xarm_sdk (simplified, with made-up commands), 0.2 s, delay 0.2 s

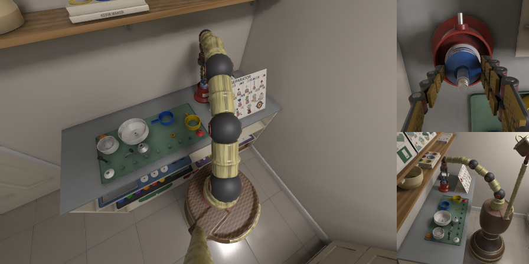R 660 -466 176, 0 0 -100, -97 25 0, 57. Base. Camera 31 140 821, 40 -35 -85, -66 -75 0
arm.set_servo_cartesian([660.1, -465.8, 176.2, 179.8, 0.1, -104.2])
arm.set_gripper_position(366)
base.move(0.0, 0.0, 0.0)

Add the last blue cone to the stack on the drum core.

arm.set_servo_cartesian([659.5, -465.5, 171.0, 180.0, 0.0, -104.2])
arm.set_gripper_position(450)
